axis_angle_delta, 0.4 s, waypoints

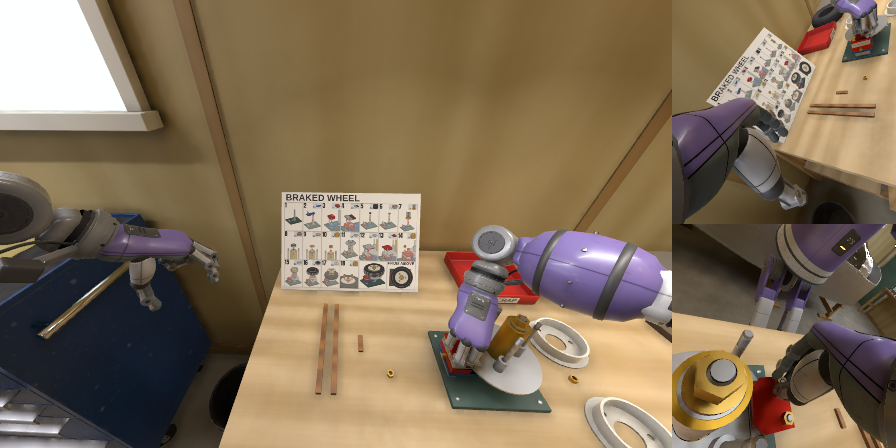R 401 -248 916, 0 -1 -100, -82 57 -1, 4, tips 14 38 125, 24 56 126, 7 60 126, -10 40 63. L 422 270 1068, 0 0 -100, -70 71 0, 75, tips 15 -2 125, 24 -92 126, 7 -92 126, -10 -40 66. Base. Head 1 33. Camera 160 1 1373, 84 2 -54, 2 -100 0

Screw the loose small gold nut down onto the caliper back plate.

right position: -0.2 0.0 0.0; rotation: 0.01 -0.01 -1.00 51.1; gripper: 0.0; thumb: 0.2 1.4 -0.5; index: -0.2 -0.7 -0.2; middle: -0.1 -0.8 -0.3; ring: 0.0 0.0 -0.5
left position: 0.0 0.0 0.0; gripper: 7.4; index: 0.0 0.0 0.0; middle: 0.0 0.0 0.0; ring: 0.0 0.0 -0.1
base: 0.0 0.0 0.0
head: 0.1 -0.1
